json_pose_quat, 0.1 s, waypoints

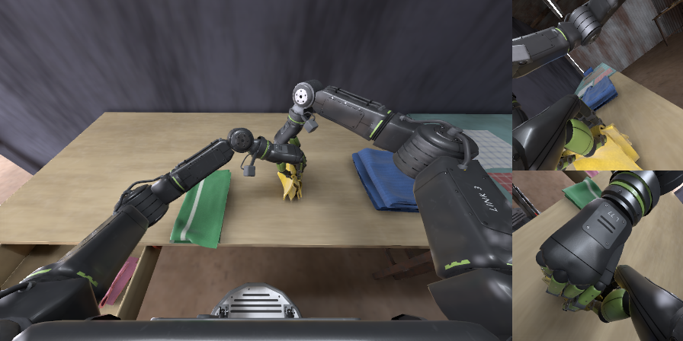R 550 -132 923, 0 -43 -90, 0 90 -43, 3, tips 20 38 124, 21 58 127, 3 52 124, -12 47 122, -28 49 109. L 457 -133 927, -1 -42 -91, 0 91 -42, 4, tips 13 -31 124, 21 -49 125, 3 -50 127, -13 -48 122, -28 -82 110. Base. Head 0 49. Camera 102 -1 1357, 66 0 -75, 0 -100 0
{"right": {"position": [0.550, -0.132, 0.923], "rotation": [0.002, 0.000, 0.975, -0.223], "gripper": 0.003, "thumb": [0.020, 0.038, 0.124], "index": [0.021, 0.058, 0.127], "middle": [0.003, 0.052, 0.124], "ring": [-0.012, 0.047, 0.122], "little": [-0.028, 0.049, 0.109]}, "left": {"position": [0.457, -0.133, 0.927], "rotation": [0.004, -0.002, -0.976, 0.217], "gripper": 0.004, "thumb": [0.013, -0.031, 0.124], "index": [0.021, -0.049, 0.125], "middle": [0.003, -0.050, 0.127], "ring": [-0.013, -0.048, 0.122], "little": [-0.028, -0.082, 0.110]}, "base": [0.000, 0.000, 0.000], "head": [0.000, 0.850]}

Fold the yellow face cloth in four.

{"right": {"position": [0.550, -0.142, 0.928], "rotation": [0.001, 0.000, 0.969, -0.249], "gripper": 0.000, "thumb": [0.020, 0.070, 0.108], "index": [0.019, 0.035, 0.117], "middle": [0.004, 0.045, 0.121]}, "left": {"position": [0.457, -0.143, 0.932], "rotation": [0.005, -0.003, -0.969, 0.248], "gripper": 0.001, "thumb": [0.019, -0.066, 0.108], "index": [0.019, -0.029, 0.115], "middle": [0.005, -0.038, 0.120], "ring": [-0.012, -0.048, 0.122]}, "base": [0.000, 0.000, -0.001], "head": [0.000, 0.845]}
